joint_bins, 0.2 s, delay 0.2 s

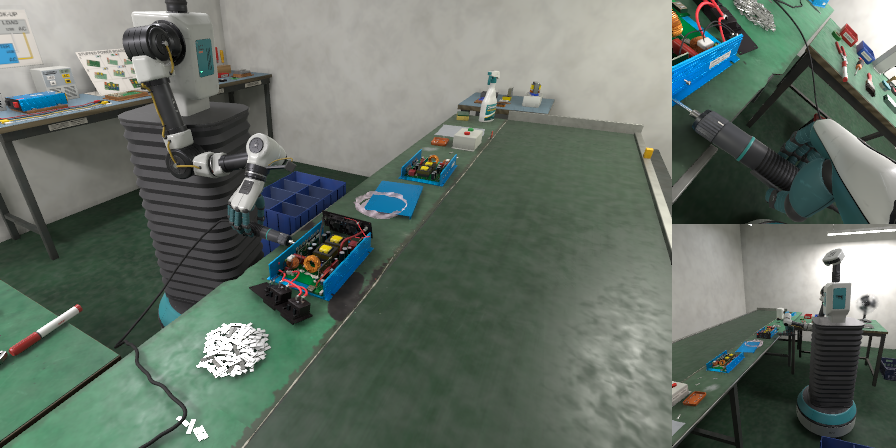R joints 9 2 98 -32 -109 93, 378 -340 21, 2 7 -100, -21 -98 -7, 33, tips 15 19 124, 21 67 126, 4 67 126, -13 67 121, -28 63 109. Torso joints 330. Base. Camera 864 -1184 556, -25 84 -48, 96 28 0

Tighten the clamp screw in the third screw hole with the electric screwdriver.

128 128 128 128 128 128 47 128 128 128 128 128 128 128 128 128 128 128 128 128 128 128 128 128 128 128
